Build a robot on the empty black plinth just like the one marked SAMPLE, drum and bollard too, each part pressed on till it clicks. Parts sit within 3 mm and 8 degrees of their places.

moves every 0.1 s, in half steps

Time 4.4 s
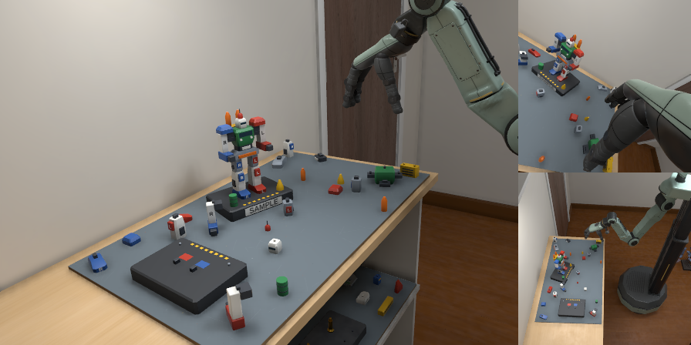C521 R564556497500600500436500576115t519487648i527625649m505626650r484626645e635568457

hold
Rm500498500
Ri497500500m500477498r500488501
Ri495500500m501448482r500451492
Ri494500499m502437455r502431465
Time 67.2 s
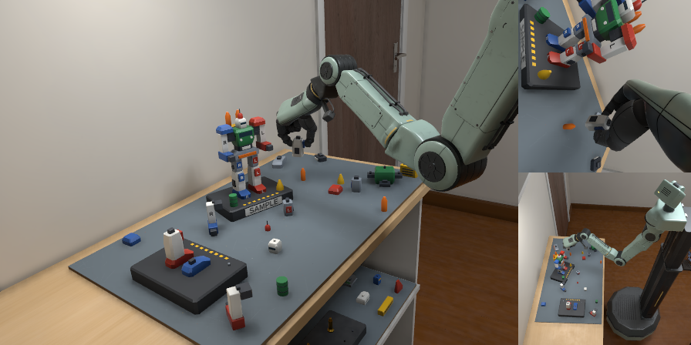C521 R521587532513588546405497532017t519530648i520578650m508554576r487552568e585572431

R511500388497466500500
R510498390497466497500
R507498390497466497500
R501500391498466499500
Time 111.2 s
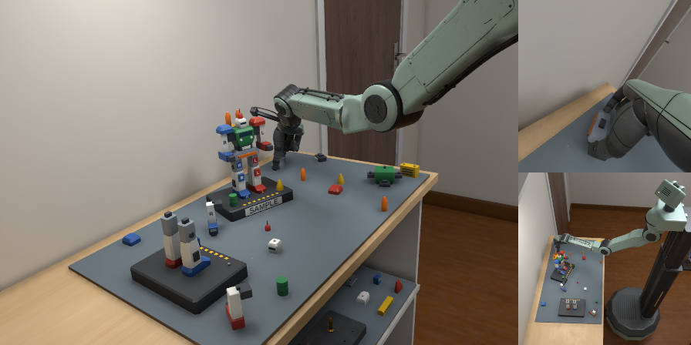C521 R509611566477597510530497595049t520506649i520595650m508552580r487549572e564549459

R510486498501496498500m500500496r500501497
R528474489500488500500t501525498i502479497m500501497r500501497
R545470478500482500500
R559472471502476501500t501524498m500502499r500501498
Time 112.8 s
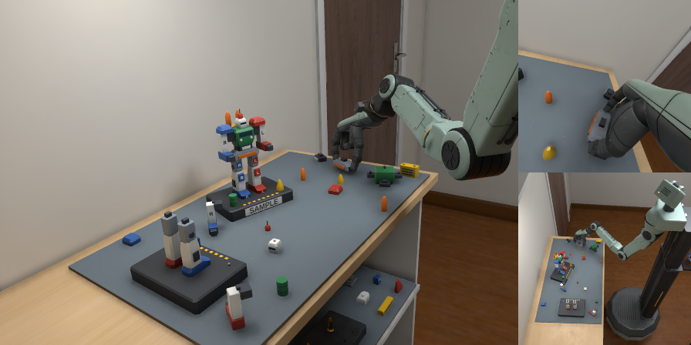C521 R556608544477597491458498591048t520508649i520596650m508554576r486551567e599571439

hold
hold
hold
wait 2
R500504500501500498500
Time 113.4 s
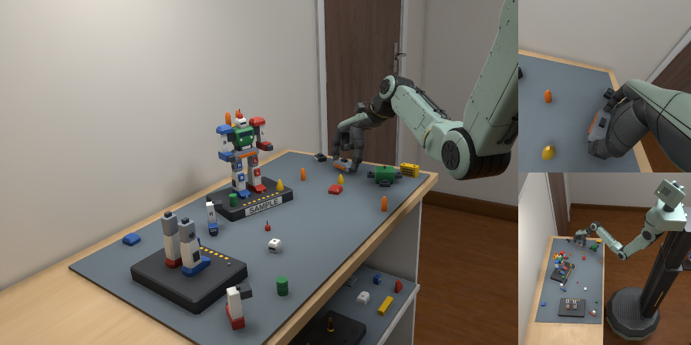C521 R556609544477597491459498591048t520508649i520596650m508554576r486551567e599571440

R500510500
R500512497
R500508500
R500504500
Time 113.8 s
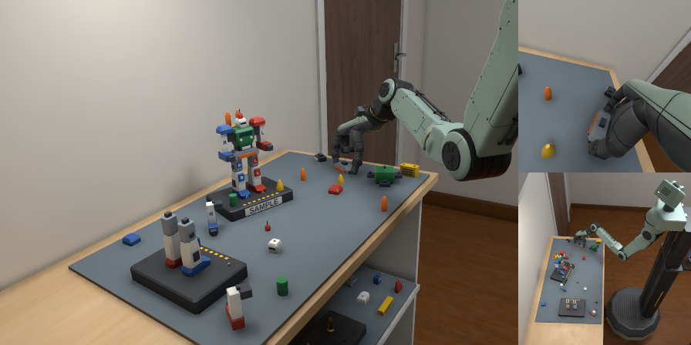C521 R556611544477597492459498591049t520508649i520596650m508554576r486551567e599571439

R500502500
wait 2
Rt501512500i501489499
Rt500499500i500499500
Ri500501500
hold
Rt501500500i500501500
Rt500499500
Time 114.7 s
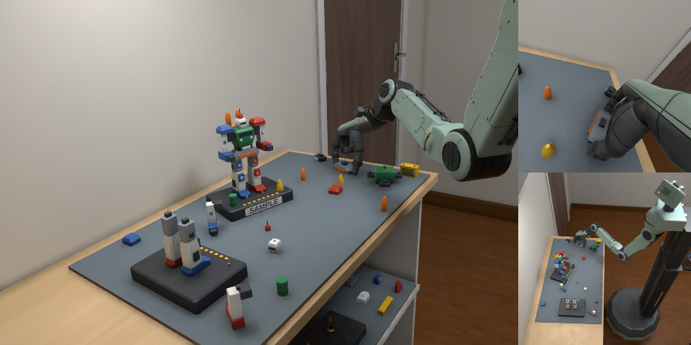C521 R556611544477597492459498591052t520505649i520599650m508554576r486551567e599571439

Rt500496500i500505500m500500501r500500501
Rt500492500i500512500m500499506r500498506
Rt500492500i500510500m500500507r500497508
Rt500497500m500500507r500498508
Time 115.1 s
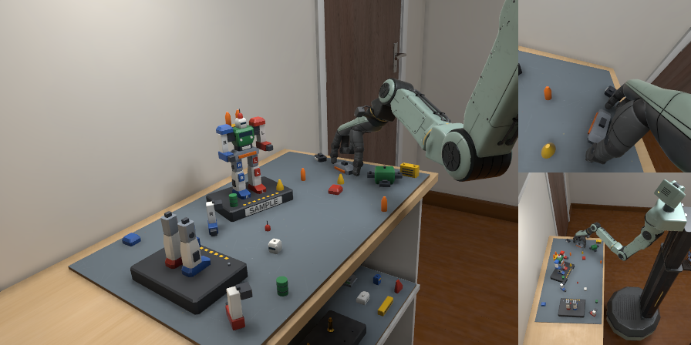C521 R556611544477597492459498591064t520498649i520609650m508554581r487549573e599571439

Rt500502500m500499506r500500506
Rt500504500m500499505
R500498500t500504500m500499504r500500502
R500496500
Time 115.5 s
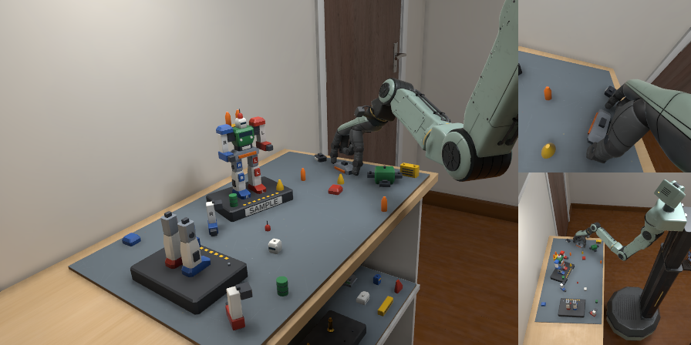C521 R556611544477597492459498591061t520501649i520610650m508553588r487548579e599571439

R500494500
R500492500
R500486500
R500474500
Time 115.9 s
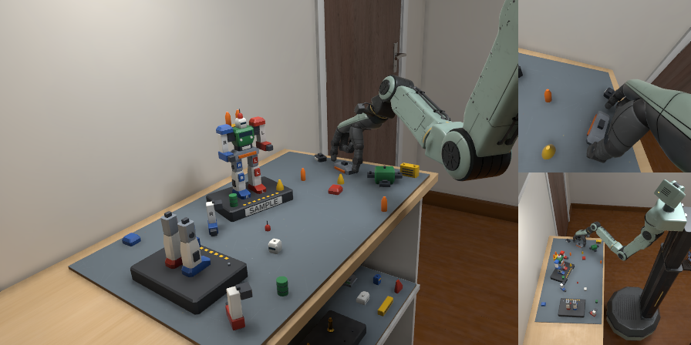C521 R556608544477597492459498591060t520502649i520610650m508552589r487548579e599571439

R500470500
R500474500
R500482500
R500490500
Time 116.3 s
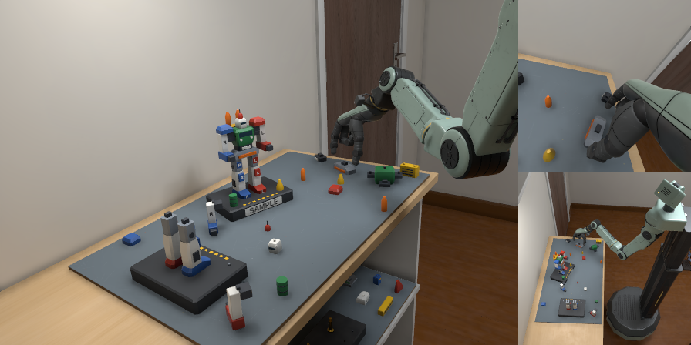C521 R556603544477597492459498591060t520502649i520610650m508552589r487548579e599571440

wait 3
Rt499499500i499502500
Rt499494500i499507500
Rt500489500i500511499
Rt500488499i500511498
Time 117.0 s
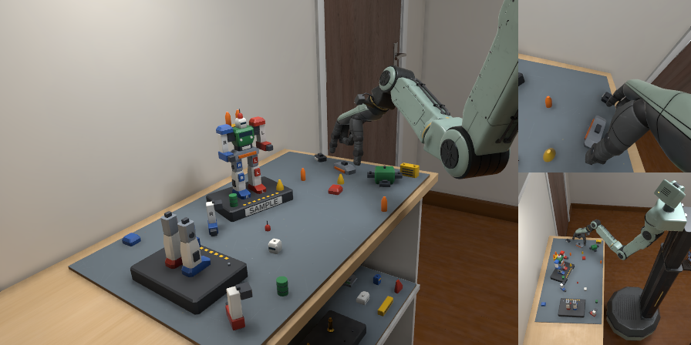C521 R556603544477597492459498591074t519493649i519620650m508552589r487548579e599570440

Rt500492498
Rt500496499i500503499
hold
hold
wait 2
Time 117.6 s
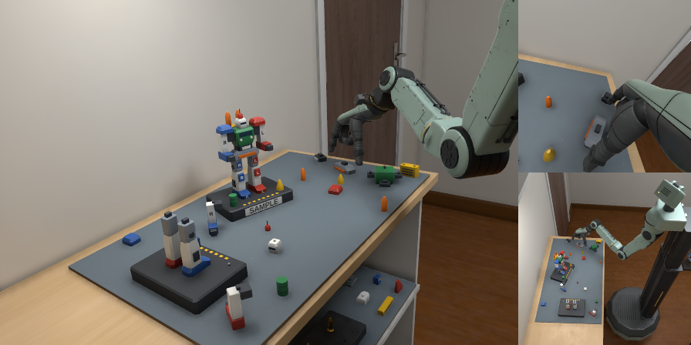C521 R556603544477597492459498591083t519487647i519625648m508552589r487548579e599570440

R498496499501506498500t500503501i500492502
R500490497503516497500t500506502i500488502
R501484496502534494500t500509501i500487501
R499480492501552493500t500510500i500489500
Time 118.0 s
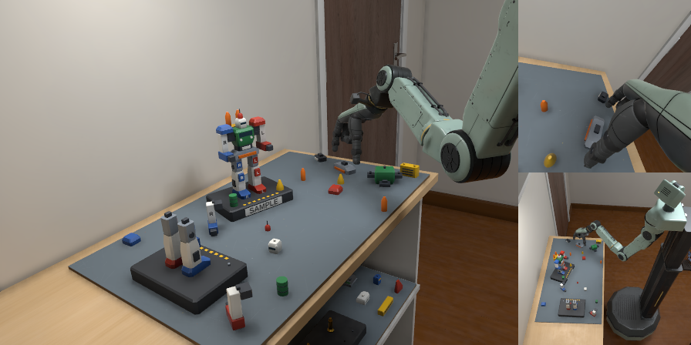C521 R557601543479598496472498596070t520493649i519612650m508552589r487548579e597572437

R499482486502560491500t500510500i500490500
R500488484501564490500t500510499i500490495
R501498483499566489500t500510500i501490490
R502506486499566489500t500509498i502491485
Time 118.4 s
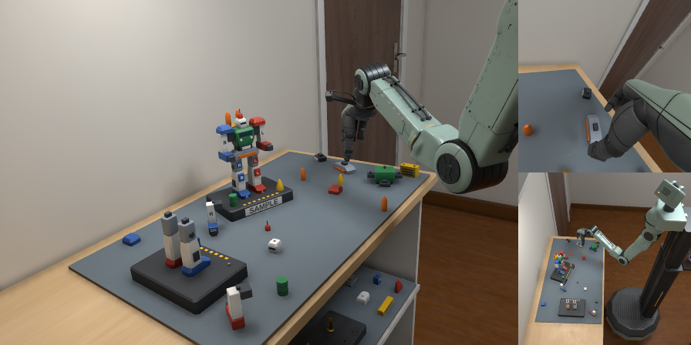C521 R557599540485599505519498598049t520507649i520597645m508552589r487548579e592574431

R501512490496566489500t500510491i501496491
R498514493493566489500t502511484i501497492
R498518496492564491500t502510487i500499500
R498520499492562491500t500506501i502493495m500500498r500500499
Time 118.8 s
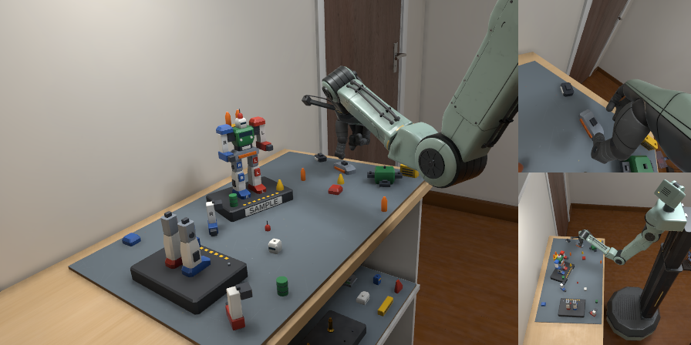C521 R558602539495600507564498577031t522521634i521591633m508552589r487548579e584570436

R497518500494558492500t499499500i500499497m500500501r500500501
R497516500492550494500t499500496i499501500m500500501
R500516500493536496500t501500493i499503500r500500501
R500514500495524496500
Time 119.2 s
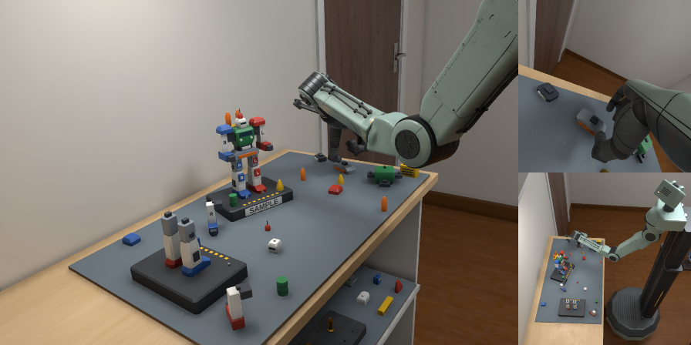C521 R558606539500600503586498550030t521522633i522590632m508552590r487548580e576563445

R500510500498514499500t500500497
R500506500t500500498
hold
hold
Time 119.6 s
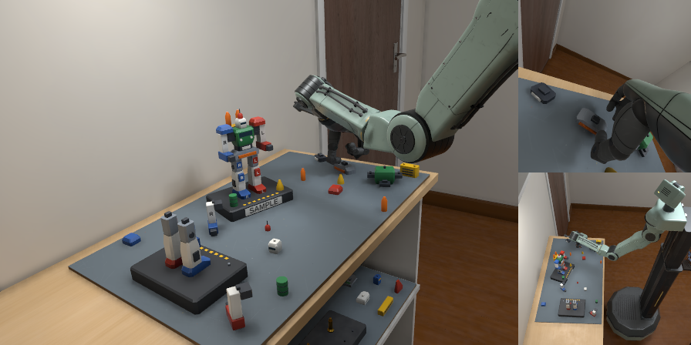C521 R558608539501600502590498543029t522523629i522590630m508552590r487548580e575562447

hold
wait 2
R496512505497502500500
R494526510496502499500
R495532512
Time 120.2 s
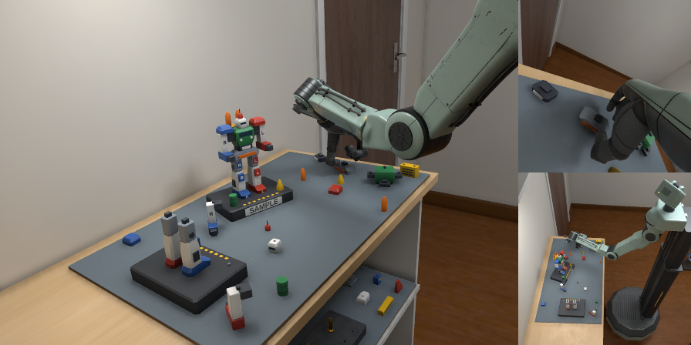C521 R557610539502600501591498542029t522523629i522590630m508552590r487548580e574561449

R498532506
R499524502
R500514500
R500506500
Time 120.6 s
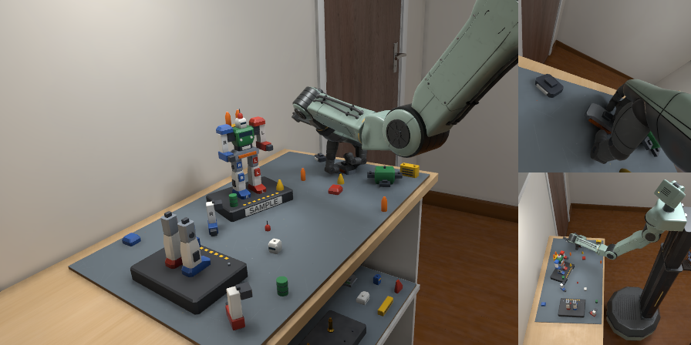C521 R557616540502600500591498542029t522523629i522590630m508552590r487548580e574560450

hold
hold
Rt500501500i500498500
Rt501504500i501495500
hold
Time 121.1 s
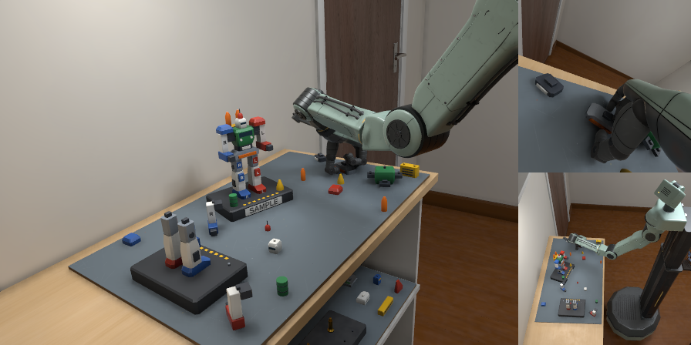C521 R557616540502600500591498542027t522524629i522588630m508552590r487548580e574560450

Rt500504500i500495500
Rt500504500i501495500
Ri501495500
Rt500503500i501495500
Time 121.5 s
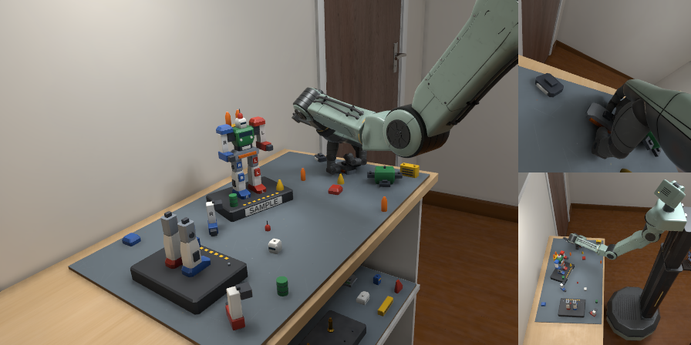C521 R557616540502600500591498542019t522529629i523582630m508552590r487548580e574560450

Rt500498500i500499500
Rt500502498i500496498m500500498r500500498
Rt501508497i501492496m500499496r500500496
Rt501511497i502490496
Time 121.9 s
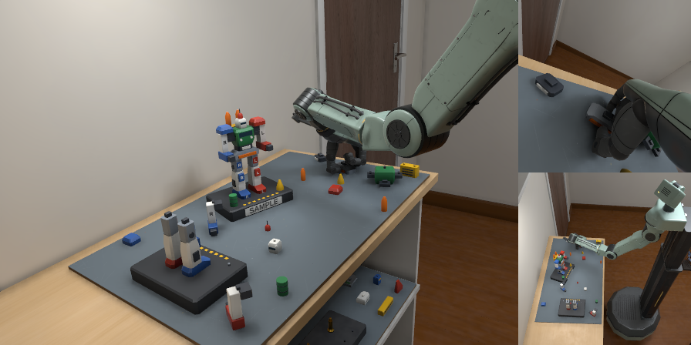C521 R557616540502600500591498542016t522530628i523580630m508552587r487548577e574560450

R500502500m500500496r500500496
Rt501511497i502489496m500500496r500500497
Ri502488496m500500496r500500497
Rm500500496r500501497
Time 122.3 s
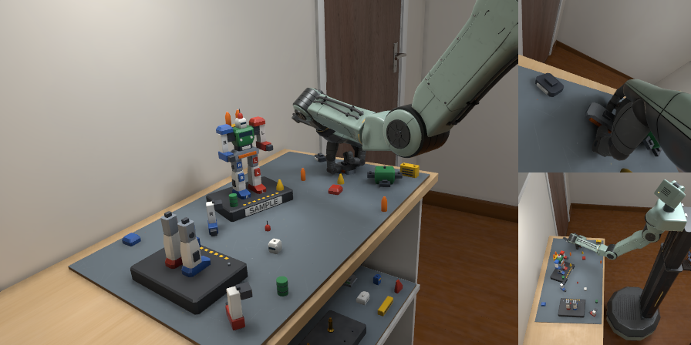C521 R557616540502600500591498542015t523531628i524580630m508552582r487548573e574560450

Rm500500496r500501497
hold
Ri501488495m500501497r500501497
R500490500
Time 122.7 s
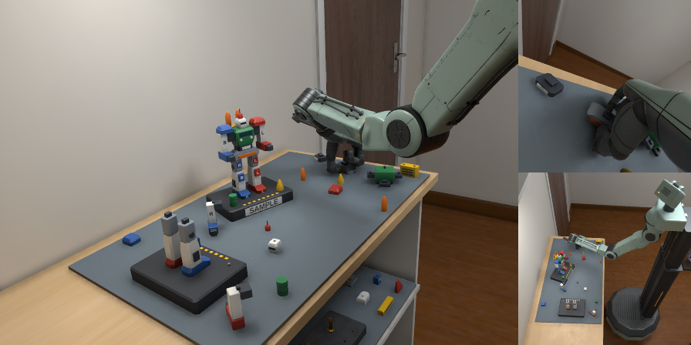C521 R557616540502600500591498542015t523531629i523580630m508553577r487550569e574560450

R498476496500496500500
R490456481500484500500m500501499r500502498
R481442463500472500500
R472446447500464500500
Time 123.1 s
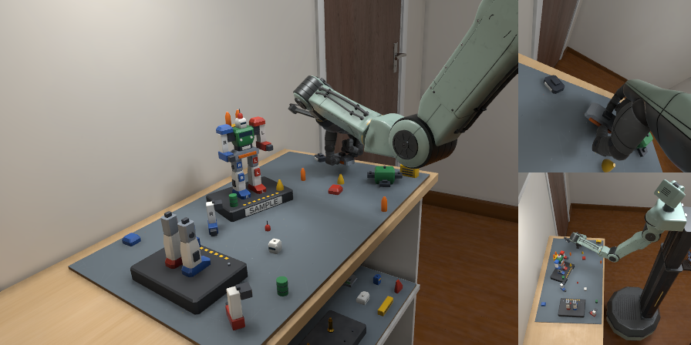C521 R554606535502600501583498555016t523531629i523580630m508554576r487552567e575564444

R465460431500458500500
R458474423500452500500
R458482423497450500500
R458484425497448500500
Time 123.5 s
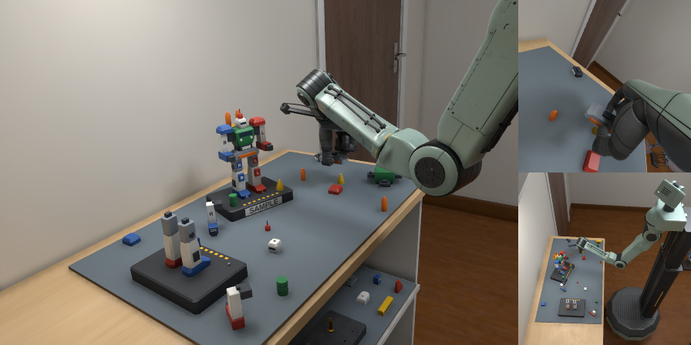C521 R545600518502600501558498581016t523531629i523580630m508554576r487552567e580572429

R460484427499446502500
R462486428499444502500
R462486428499442502500
R463486429499442502500
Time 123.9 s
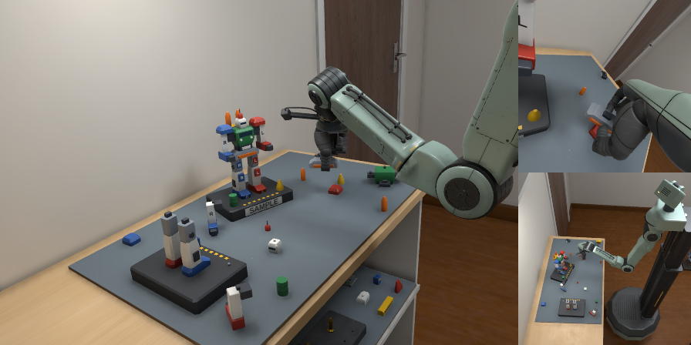C521 R538597504501600501524498597016t523531629i523580630m508554576r487552567e588577416

R463486432499442502500
R463486432499442502500
R463486432499442502500
R462486434499440502500
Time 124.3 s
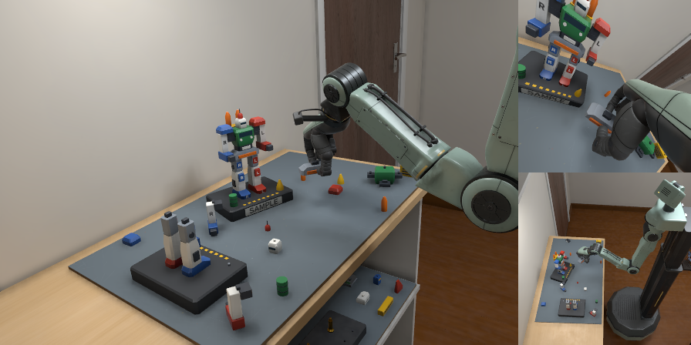C521 R530594489501600502480498598016t523531629i523580630m508554576r487552567e595579407

R462486436499440502500
R462486436499440502500
R458484438499438502500
R454486440497438500500
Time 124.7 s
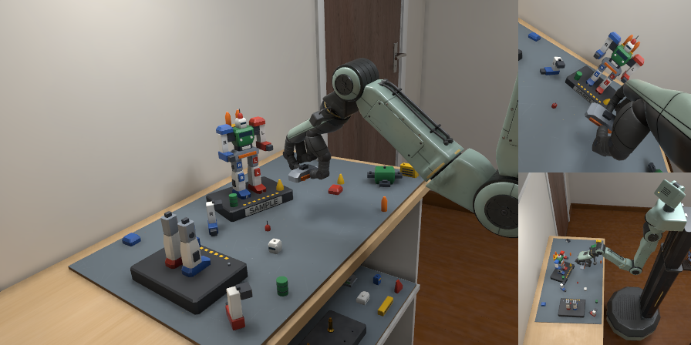C521 R520590473500600502434498575016t523531629i523580630m508554576r487552567e598580404

R451486443497440500500
R449486446499440502500
R445486448497440503500
R442486451496440502500
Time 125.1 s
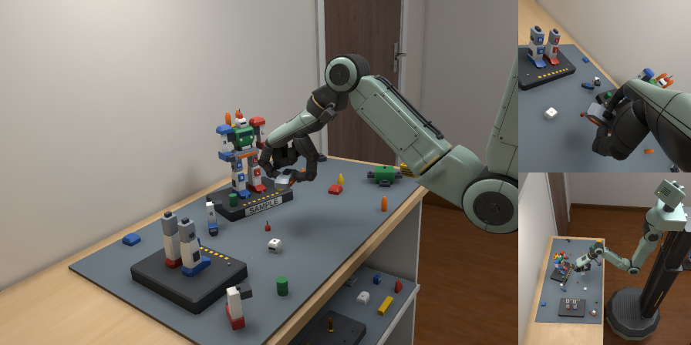C521 R509587461499600502407499538016t523531629i523580630m508554576r487552567e594579406

R440486454497440500500
R437484454499442502500
R437484454499442502500
R436484451497442500500
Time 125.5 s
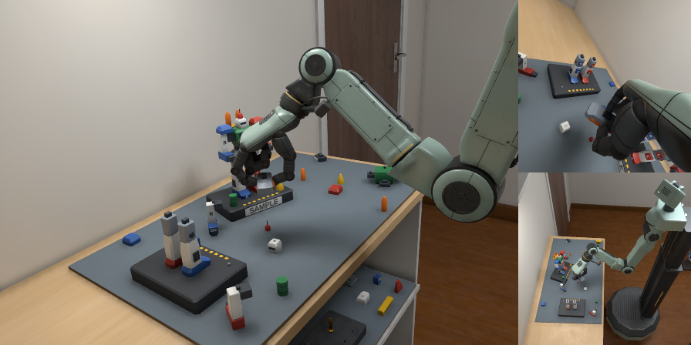C521 R496584450499600502400499494016t523531629i523580630m508554576r487552567e584577413

R434484451497444500500
R432484450497446503500
R431484449497448503500
R429482448497448500500
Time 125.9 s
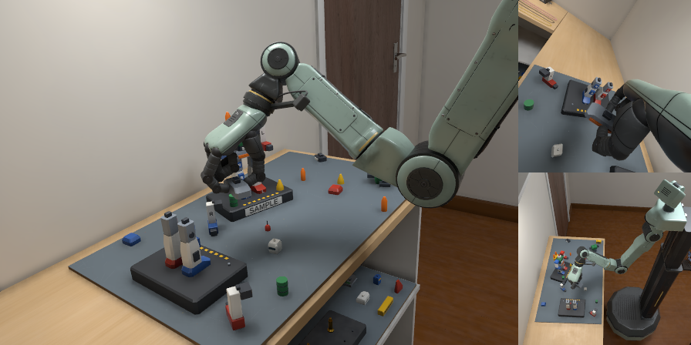C521 R481581439499600500411499454016t523531629i523580630m508554576r487552567e570572419

R428480446497450500500
R425480447499454502500
R423482445499460502500
R426488445499470502500
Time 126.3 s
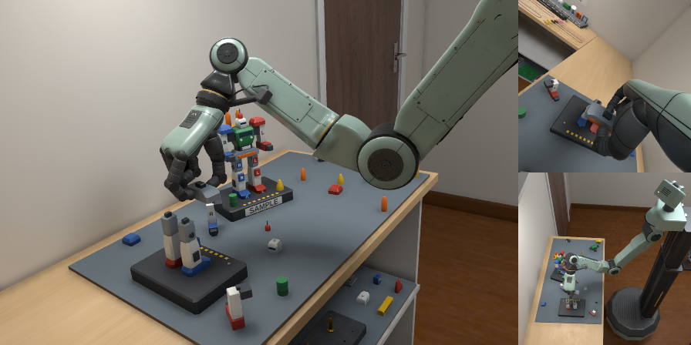C521 R465577427499600500431499428016t523531629i523580630m508554576r487552567e553563422

R433494449499480502500t499510497i502487495
R450508463499490502500
R470520480
R487520491
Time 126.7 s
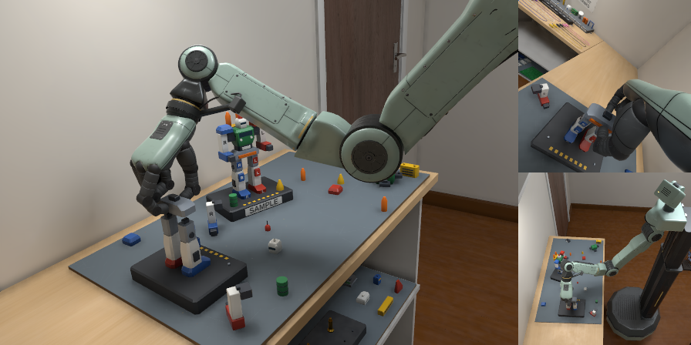C521 R455580419499600499436499423016t522532629i523580631m508554576r487552567e545558420

R497512497
hold
hold
hold
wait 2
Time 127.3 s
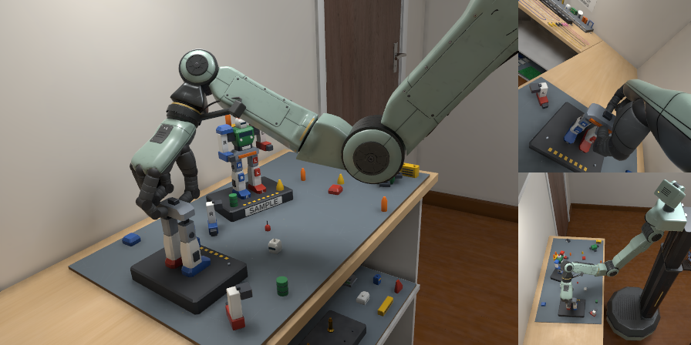C521 R455581419498600499436498423016t522532629i523580631m508554576r487552567e546558419

R502502501500502500500
R500506503500504500500
R500506503
R502506501
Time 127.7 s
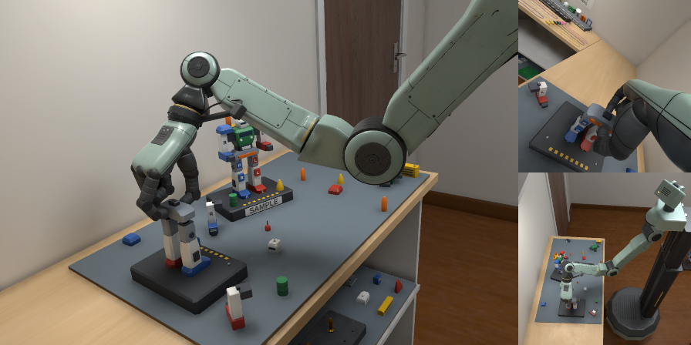C521 R455582420498600499435498424016t522532629i523580631m508554576r487552567e546559419

R500506500
R500508500
R500510500
R500512500
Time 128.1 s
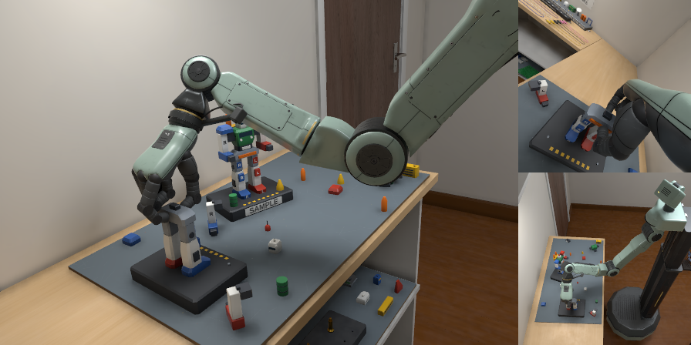C521 R455583420499600499435498424016t522532629i523580631m508554576r487552567e547559419

R500508500
hold
hold
R500516500t501513495i503485493r500500501
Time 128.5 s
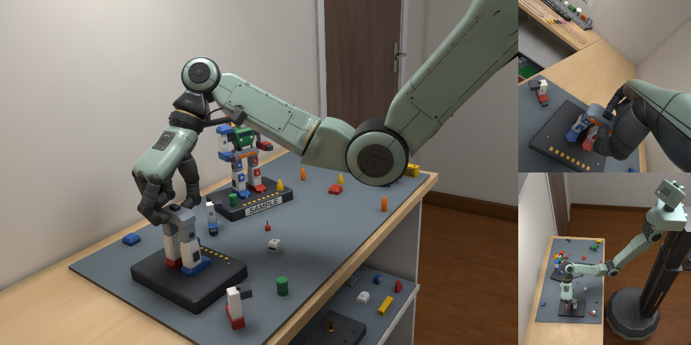C521 R455584420498600499435498424016t522532629i523580630m508554576r487552567e547559419

R500528500t502520492i504479489
R502536501i504478489
R502540501t503521492i504478490
R502540501
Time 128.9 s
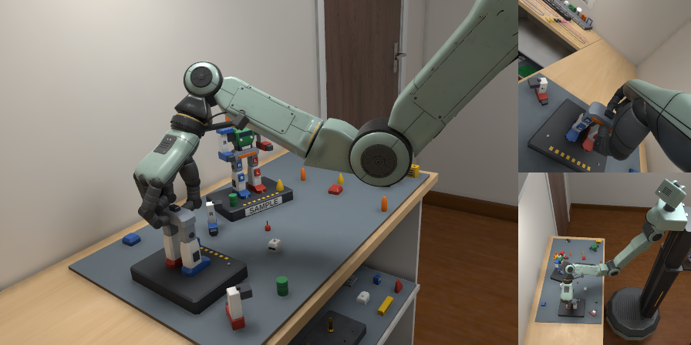C521 R455586420497600499435497424015t522533626i523579628m508554576r486552568e548560419

R500532500
R500516500
R500502500
R500494500
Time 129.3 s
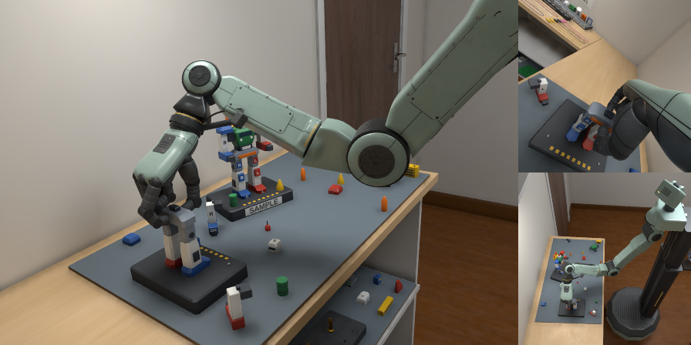C521 R455585420498600499435498424015t522533628i523579629m508554576r486552568e547560419

R501488498
R501488498
hold
hold
R500490500t501511496i502488495
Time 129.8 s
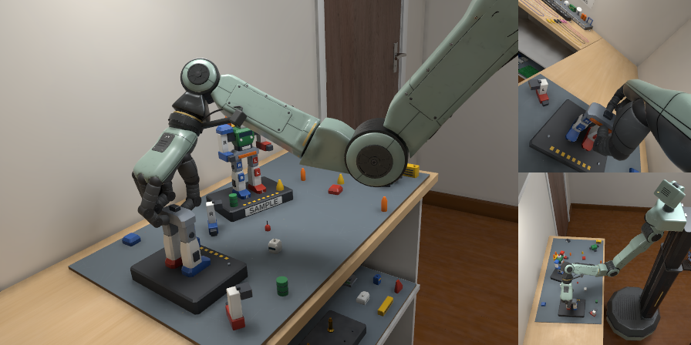C521 R455585420499600499435499424015t522532629i523579631m508554576r486552568e547560419

R500488500t500500499i500499500
Rt500499500i500500499
R503488500i500500499
R503484500t500500499i500500499
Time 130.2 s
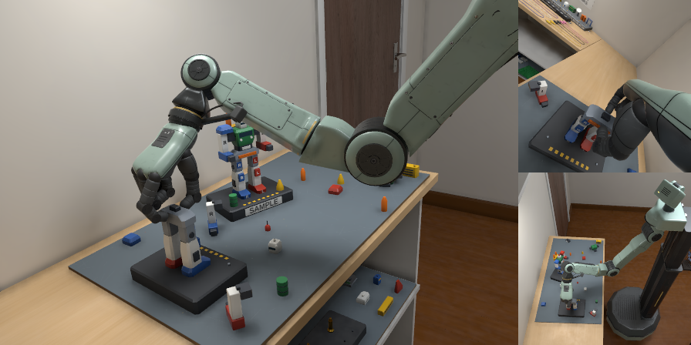C521 R455582420498600499435498424017t522531629i523581631m508554576r486552568e547559419

R502478501500502500500t500499499
R508452509498510499500t500495500i499505500m500500501
R519428521498520499500t500492501i499508500m500499506r500498505
R539438541498530499500t500494500i499508499m500498509r500497508
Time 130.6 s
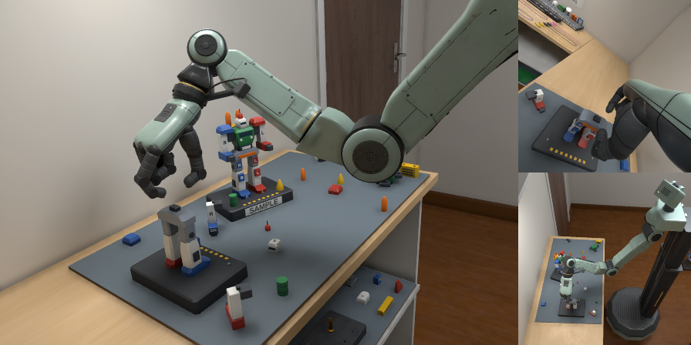C521 R458570423498600499427497432026t522524629i522587631m508553580r487550571e546558421

R556466561497540497500i500504500m500499509r500497508
R564490570497546497500m500500506r500499506
R564500573497548497500m500500504
R562506569497550497500r500500502
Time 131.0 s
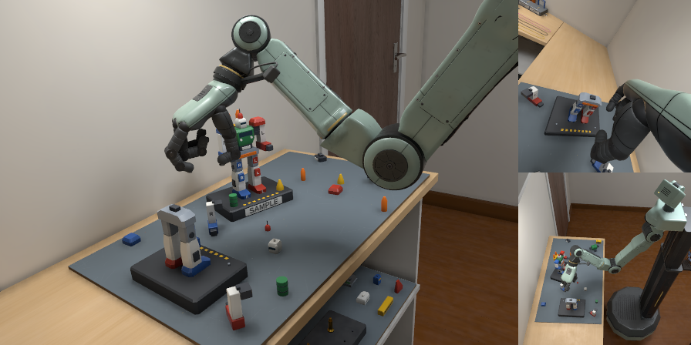C521 R472568438498600497408497462029t522523628i522590631m508552588r487549579e556564424

R559506566497552497500
R559506566497554497500r500500501
R558506565497556497500
R558508562497556497500
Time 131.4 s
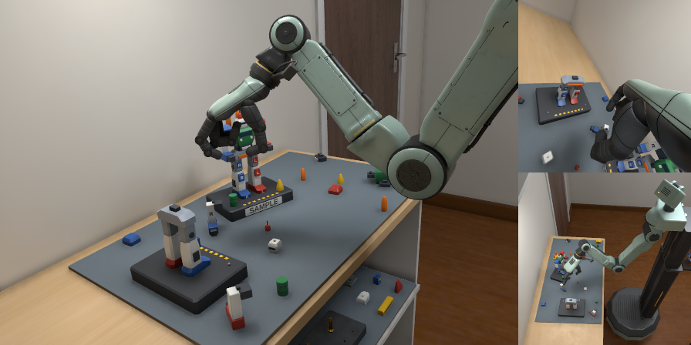C521 R484568453497600494400497503029t522523628i522590631m508552589r487549580e568569423

R558508562497556497500
R556506561497558497500
R556504561497558500500
R556506561497560500500
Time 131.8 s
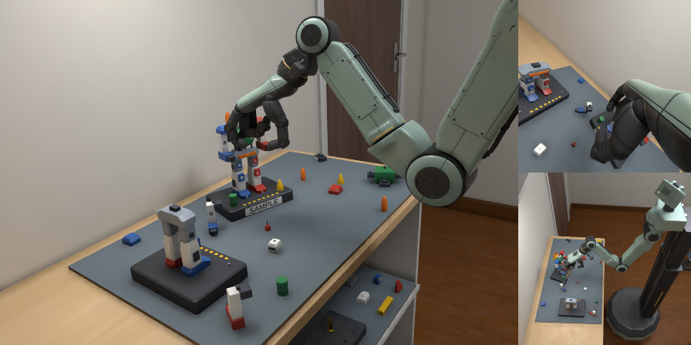C521 R496569466493600493411497545029t522523628i522590631m508552589r487549580e576573422

R554506559497560500500
R552506560497560500500
R552506560500560500500
R549506563500560500500
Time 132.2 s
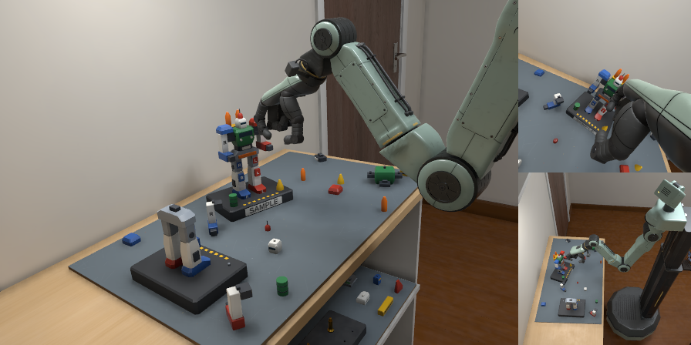C521 R508570479489599494440498580029t522523628i522590631m508552589r487549580e581575420

R545506564499560502500
R541506566499560502500
R540506568499560502500
R535506569502560501500
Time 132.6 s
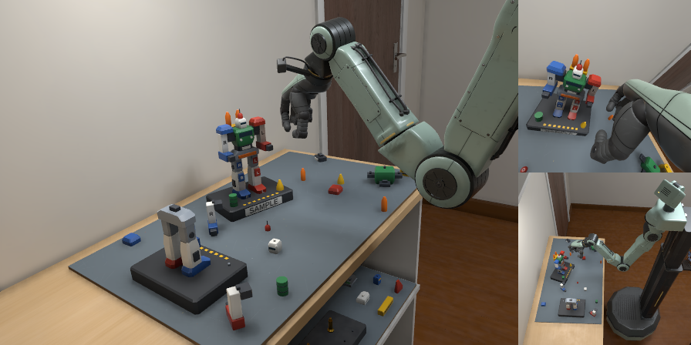C521 R516571494484599498482499598029t522523628i522590631m508552589r487549580e580574422

R531506571502560501500
R530504573502560501500
R529504574502560501500
R527506576502558501500
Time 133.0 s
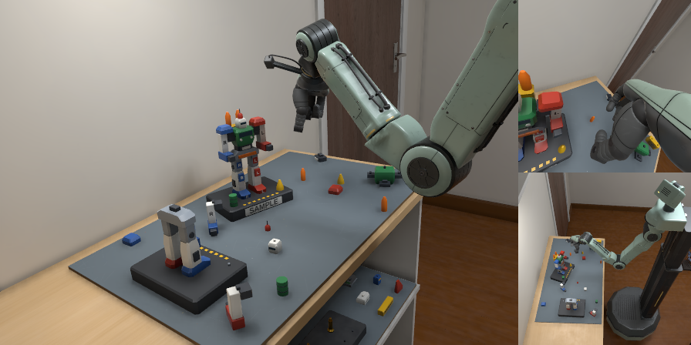C521 R523572511483598506527499596029t522523628i522590631m508552589r487549580e576571428

R526506577502558501500
R528506579504556501500
R529506580504556501500
R528504581503556500500
